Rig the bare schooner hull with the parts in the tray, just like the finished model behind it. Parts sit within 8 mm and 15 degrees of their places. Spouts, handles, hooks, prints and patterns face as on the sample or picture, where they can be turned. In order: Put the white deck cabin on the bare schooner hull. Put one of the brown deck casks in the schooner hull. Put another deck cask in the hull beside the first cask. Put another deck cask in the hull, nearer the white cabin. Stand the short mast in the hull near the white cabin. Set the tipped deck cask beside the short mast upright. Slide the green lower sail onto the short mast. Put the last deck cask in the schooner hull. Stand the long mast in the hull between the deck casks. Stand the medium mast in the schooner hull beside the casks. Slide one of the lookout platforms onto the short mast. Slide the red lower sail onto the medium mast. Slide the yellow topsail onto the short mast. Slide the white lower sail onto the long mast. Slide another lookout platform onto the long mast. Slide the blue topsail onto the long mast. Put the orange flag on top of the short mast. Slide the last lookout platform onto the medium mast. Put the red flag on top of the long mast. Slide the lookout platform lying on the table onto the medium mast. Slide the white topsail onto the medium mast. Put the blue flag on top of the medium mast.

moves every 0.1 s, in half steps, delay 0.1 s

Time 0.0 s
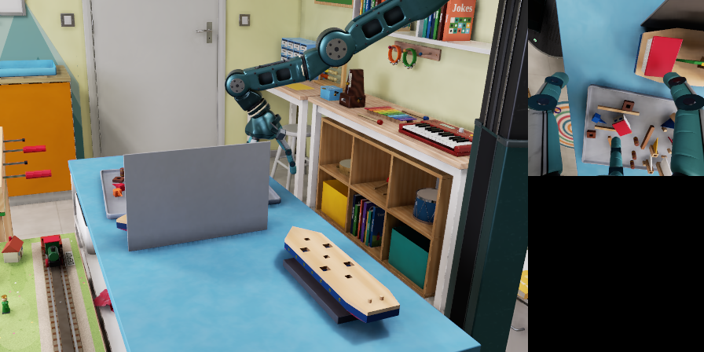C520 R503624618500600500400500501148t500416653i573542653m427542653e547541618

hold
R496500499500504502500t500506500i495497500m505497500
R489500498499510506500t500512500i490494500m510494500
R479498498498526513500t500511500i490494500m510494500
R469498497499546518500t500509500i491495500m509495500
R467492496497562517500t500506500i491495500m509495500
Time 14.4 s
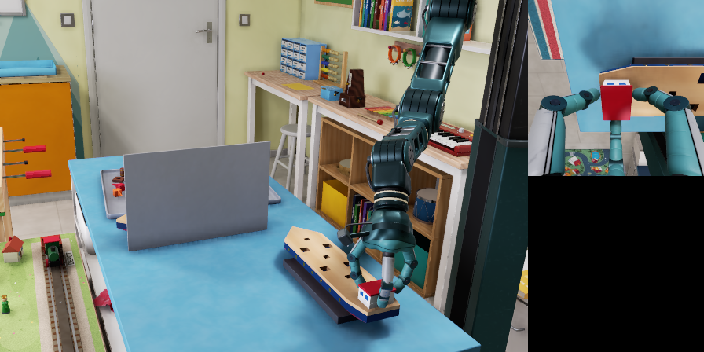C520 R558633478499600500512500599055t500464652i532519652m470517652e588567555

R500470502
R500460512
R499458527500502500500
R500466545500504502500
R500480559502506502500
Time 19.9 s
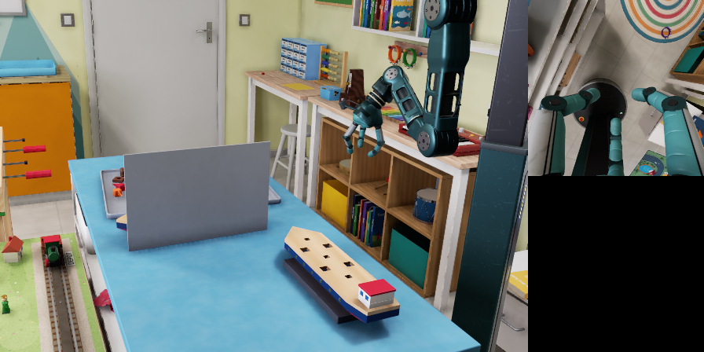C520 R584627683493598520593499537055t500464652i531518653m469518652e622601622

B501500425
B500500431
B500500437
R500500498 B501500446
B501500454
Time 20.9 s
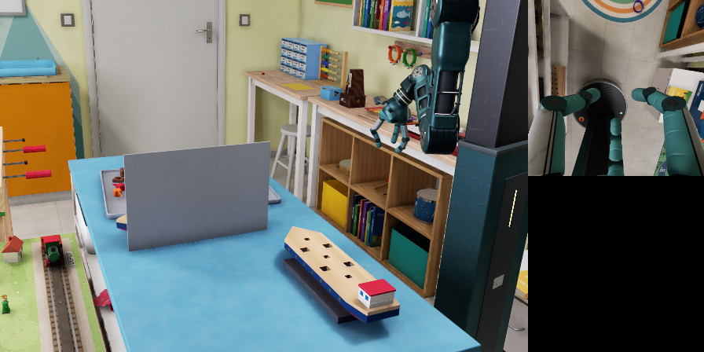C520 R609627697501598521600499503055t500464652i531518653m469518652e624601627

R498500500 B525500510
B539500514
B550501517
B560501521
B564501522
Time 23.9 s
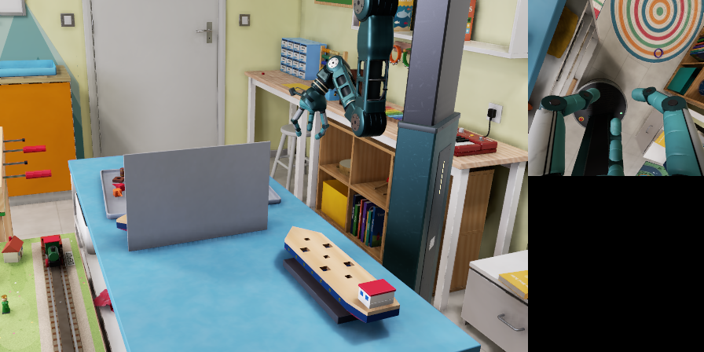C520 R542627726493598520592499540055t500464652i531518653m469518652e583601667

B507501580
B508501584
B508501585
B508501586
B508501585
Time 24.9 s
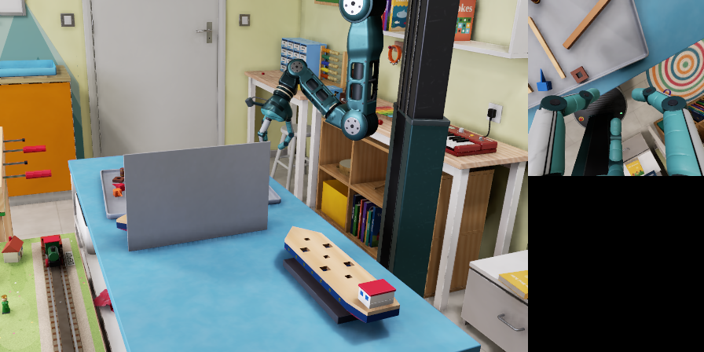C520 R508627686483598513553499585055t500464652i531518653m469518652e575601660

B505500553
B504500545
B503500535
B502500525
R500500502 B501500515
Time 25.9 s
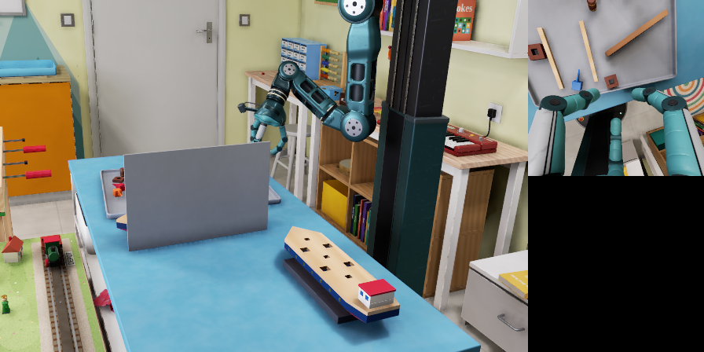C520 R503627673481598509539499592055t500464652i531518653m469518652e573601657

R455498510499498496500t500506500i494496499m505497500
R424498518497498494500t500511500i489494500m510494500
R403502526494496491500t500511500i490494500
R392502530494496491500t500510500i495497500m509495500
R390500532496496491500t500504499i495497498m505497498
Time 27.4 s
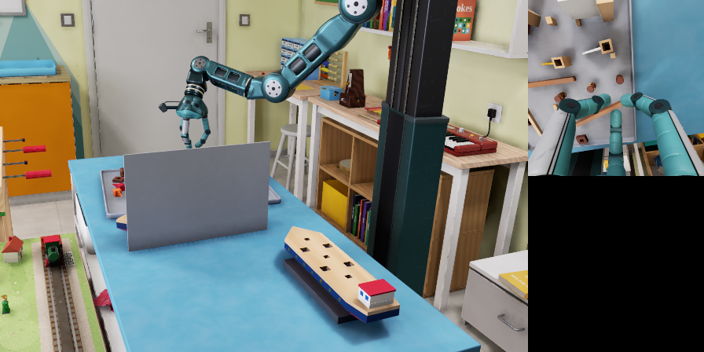C520 R446631690499600501532500595020t500481652i516509652m484509652e514579682

R477540508498498498500
R491540504
R498526502500500500500
hold
hold
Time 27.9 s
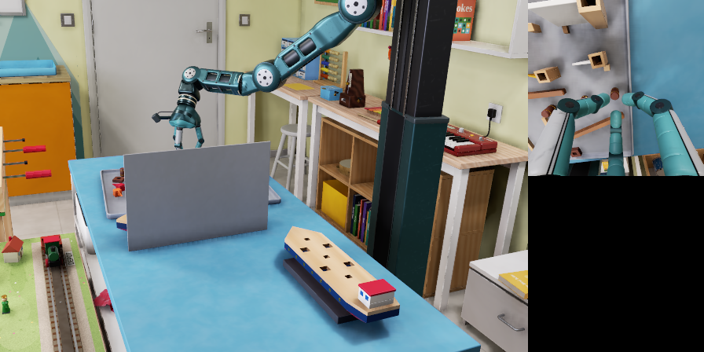C520 R441639692500600500531500595023t500480652i517510653m483510652e508572684

R500500498
hold
hold
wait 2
R502514500
R502528498
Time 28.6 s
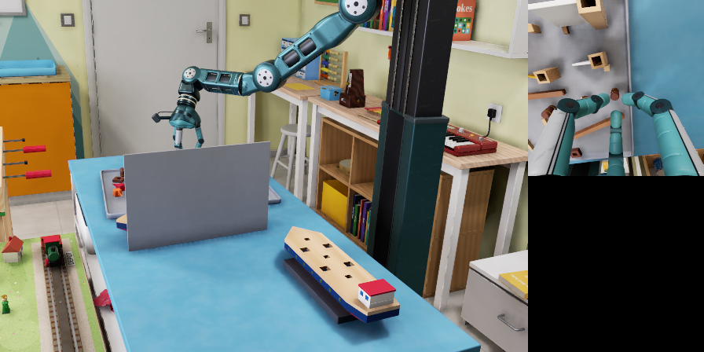C520 R441639691500600500532500595023t500480652i517510653m483510652e508572684

R502536498
R500534498
R500526500
R500518500
hold
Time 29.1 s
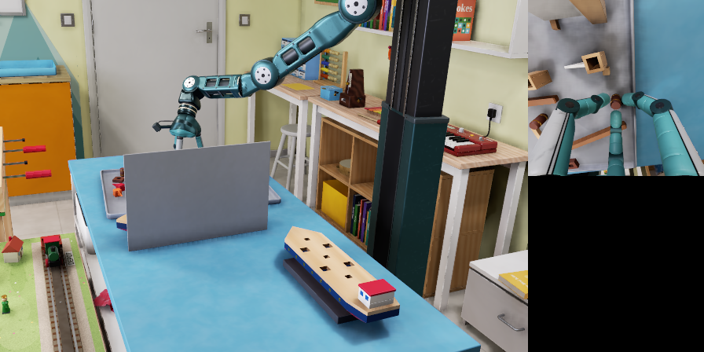C520 R442646691500600500532500595023t500480652i517510653m483510652e506570685

hold
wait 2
Rt500503500i497498500m502499500
Rt500505500i495497500m504498500
hold
Rt500505500i495497500m504497500
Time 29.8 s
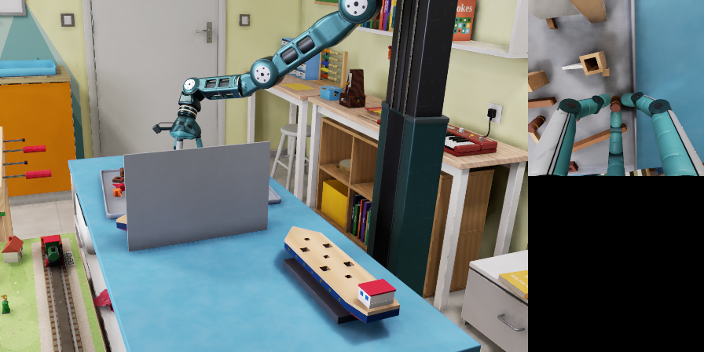C520 R442647691500600500532500595018t500483652i515509653m484509653e506570685

Rt500501500i499499500m501500500
Rt500504498i494496496m506497497
Rt500508496i489493493m511494494
Rt500511494i486492491m514492491
R500498500t500510495
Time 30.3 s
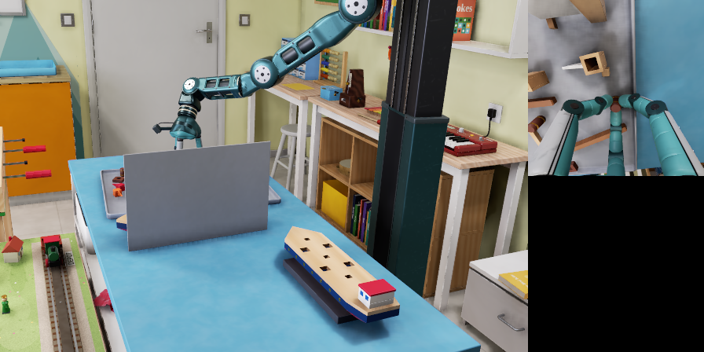C520 R442647691500600500532500595012t500486652i512507652m486508652e506570685

R500484500m513492492
R502470500i487493493m513493493
R507456495
R512448490
R523450480500498500500
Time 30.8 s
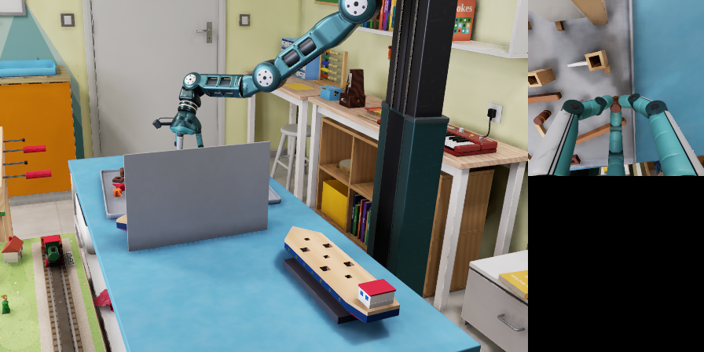C520 R442642691500600500532500595011t500486652i512507652m487508652e508573684

R532456472
R543462466500498500500
R550464461500496498500
R555466456
R558466451500496500500
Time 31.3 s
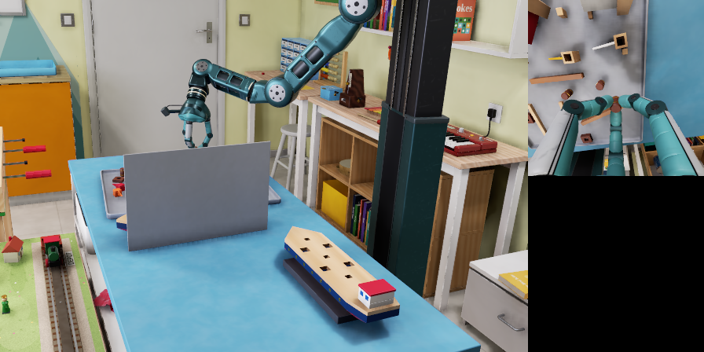C520 R451631684500600500530500595011t500486652i512507652m487508652e518583678

R561468446498498502500
R562468440499498504500
R559466432497502507500
R558464427496502509500
R561462422494502509500
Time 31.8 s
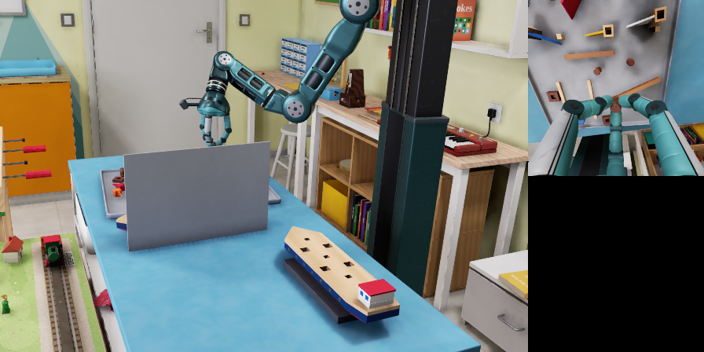C520 R468621667495600499529502596011t500486652i512507652m487508652e534594669

R568464417493500507500
R572468416493500505500
R576472415492498503500
R576476417494494501500
R578480417495492497500
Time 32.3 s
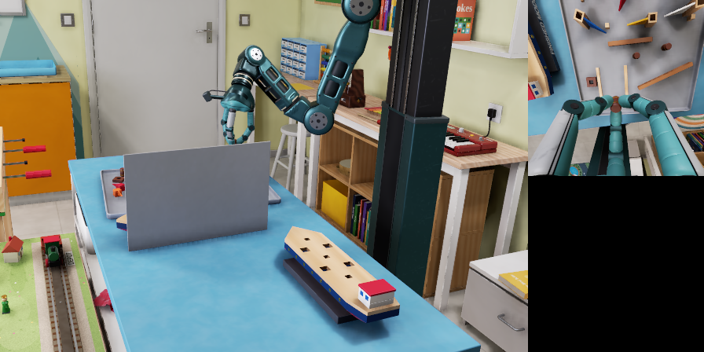C520 R484613648489599495528508596011t500486652i511507652m487508652e546599662

R581484418499492494500
R583488420501492494500
R583492422503490493500
R581496422504488491500
R578500423506488491500
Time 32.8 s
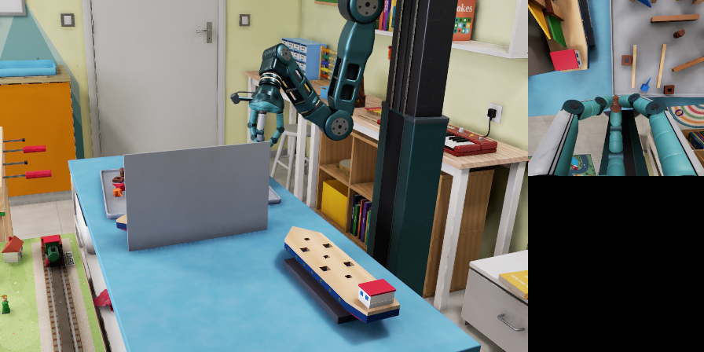C520 R505609627493600494521507597011t500486652i511507652m487508652e557601658

R573504422508490490500
R564504417507492493500
R555504409503494495500
R545506398500494498500
R541510391500494498500
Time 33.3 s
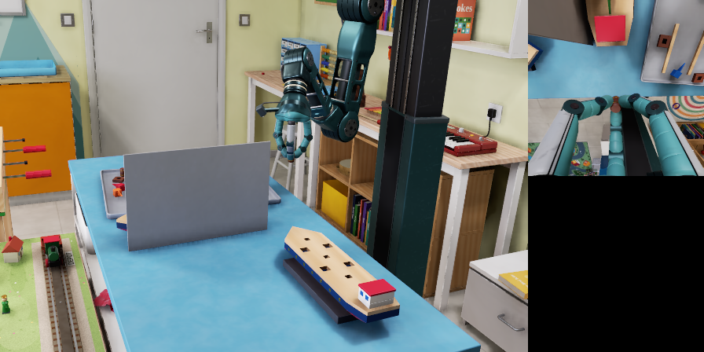C520 R523610606499600500514500599011t500486652i511507652m487508652e559601652

R535512388498494500500
R528514387498494500500
R524516386498494500500
R522518384498494498500
R520518387
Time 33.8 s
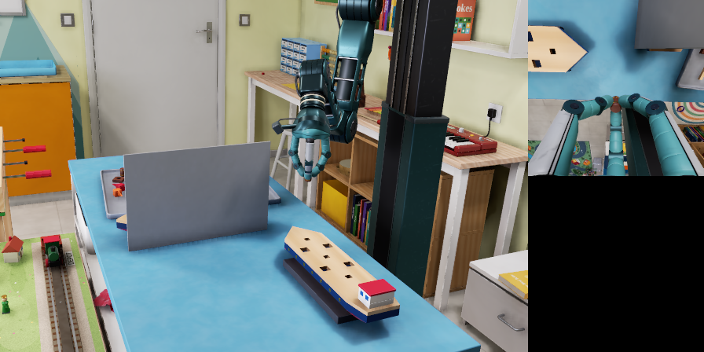C520 R532613577500600501509499600011t500486652i511507652m487508652e557598639

R518520387498496500500
R518522387498494500500
R519526389498494500500
R516528396498496500500
R514532408498496500500
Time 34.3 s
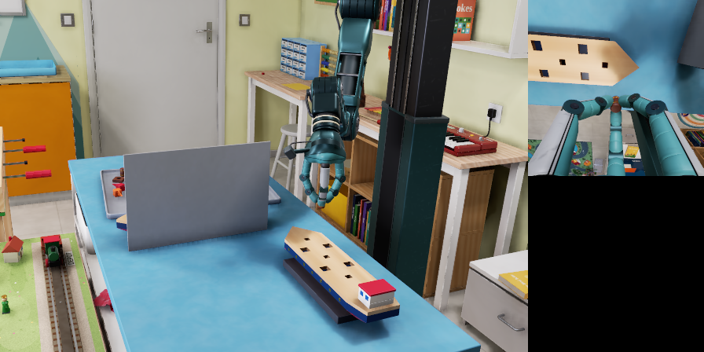C520 R537619548500600501504499600011t500486652i511507652m487508652e556591621

R508534433
R503534461
R499522484
R497508494498498500500
hold
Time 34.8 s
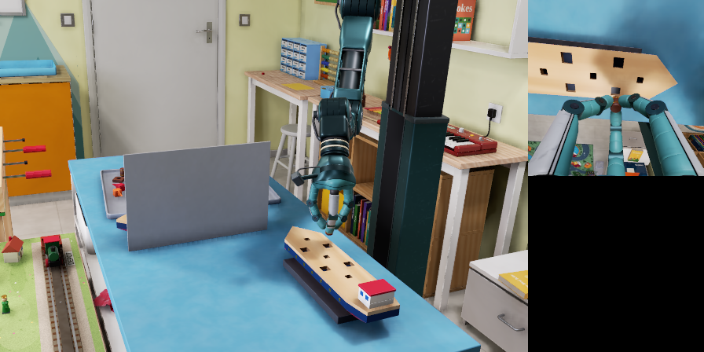C520 R540627533500600501502499600011t500486652i511507652m487508652e556586612

R498500500498500500500
hold
hold
R498522500501500496500
R498542502501500492500
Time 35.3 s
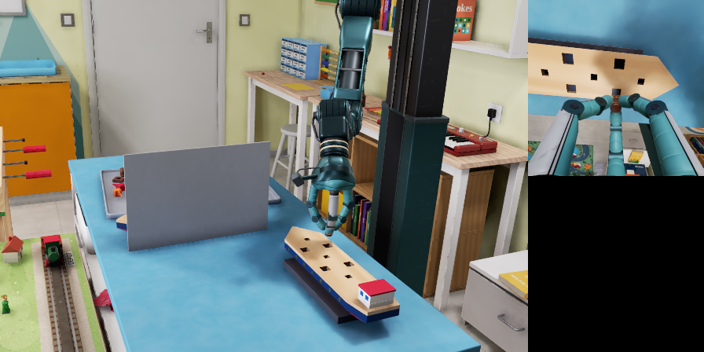C520 R540627533500600500502500600011t500486652i511507652m487508652e556586612

R498540502
R498522500
R500512500
R500510500
R502508500
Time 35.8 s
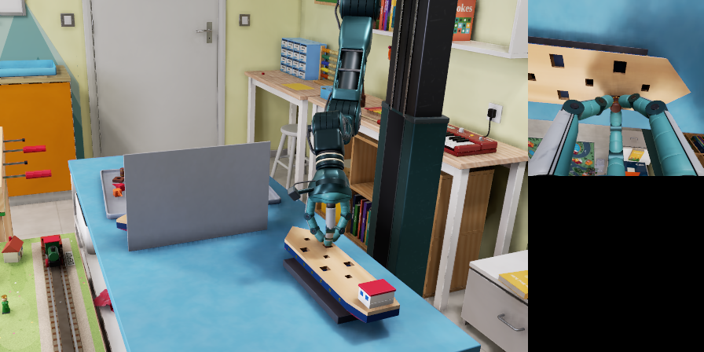C520 R539634533503600500502500600011t500486652i511507652m487508652e555587613

hold
R500500500
hold
Rt500507496i490495495m509494495
Rt500503499i497498499m503498499
Rt500499500i501500500m499500500
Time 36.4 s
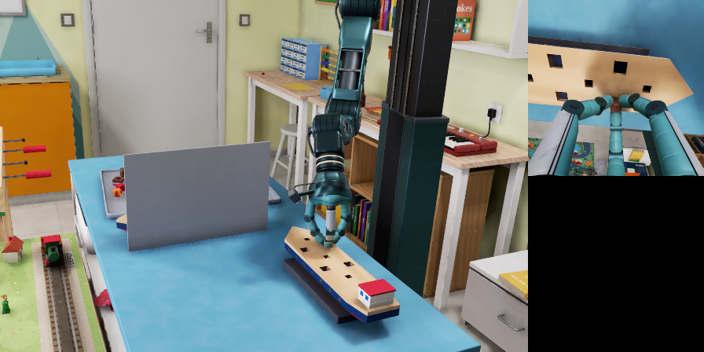C520 R540635533503600500502500600012t500486652i512507652m487508652e555587613

Rt500499500
Rt500498500i501501500m499501500
Rt500498500i502501500m498501500
Rt500497500i503502500m497501500
hold
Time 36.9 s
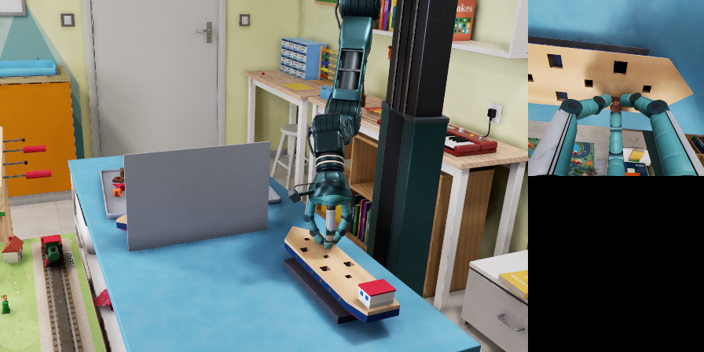C520 R540635533503600500502500600017t500483652i514508653m485509652e555587613

Rt500498500i503501500m499500500
hold
R500498502t500499500
R500486502
R501470504
R500460522
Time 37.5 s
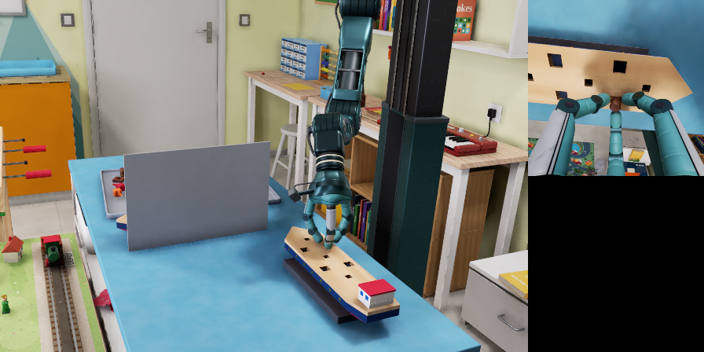C520 R540634533503600500502500600023t500480652i517510653m483510652e555587614

R502458546
R503470573
R502480589
R502490603502502500500
R503494609
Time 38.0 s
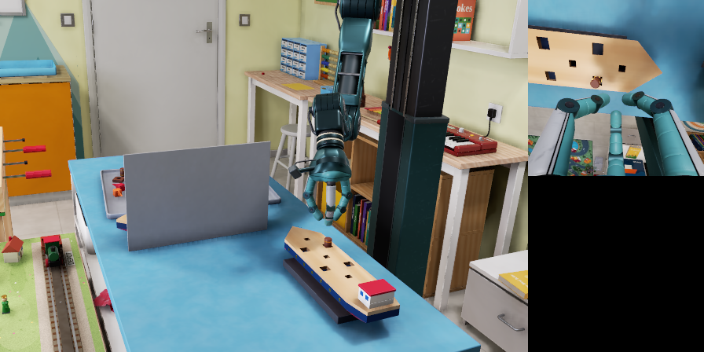C520 R540625549503600499502501600023t500480652i517510653m483510652e557594627

R504498613502502500500
R505498615
R505500615502502502500
R503500615
R500502614
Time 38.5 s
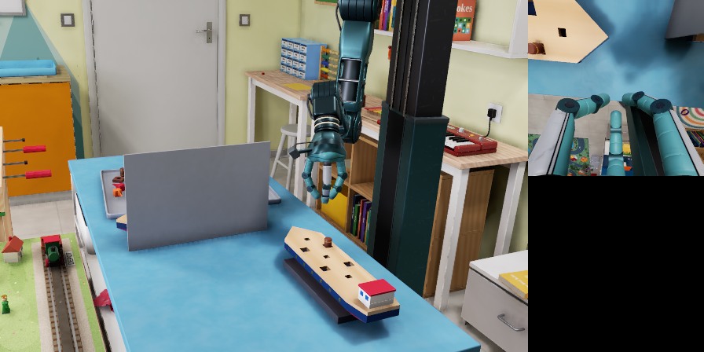C520 R541624575503600499504501600023t500480652i517510653m483510652e562600646

R494502613502502500500
R488502612
R481500609
R473500600
R470500591500502502500
